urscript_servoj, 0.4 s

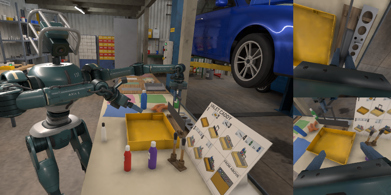R joints 97 18 -89 95 96 -38 0, 469 149 270, 18 79 -58, 98 -22 0, 110. L joints 109 67 -105 57 -85 97 -52, 469 584 206, 0 0 -100, 66 76 0, 16. Torso joints 412. Base. Camera 1032 -444 588, -60 74 -31, 77 64 4
servoj([1.6896, 0.3113, -1.5481, 1.6628, 1.6831, -0.6675, 0.0043]) # right
rq_move(0) # right
servoj([1.9087, 1.1764, -1.8300, 0.9948, -1.4892, 1.6865, -0.9085]) # left
rq_move(218) # left
set_torso([0.412])
set_base([0.000, 0.000, 0.0000])

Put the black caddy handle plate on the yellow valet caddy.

servoj([1.9565, 1.1655, -1.8123, 0.9966, -1.5039, 1.7488, -0.8959]) # left
rq_move(255) # left
set_base([0.000, 0.000, 0.0001])
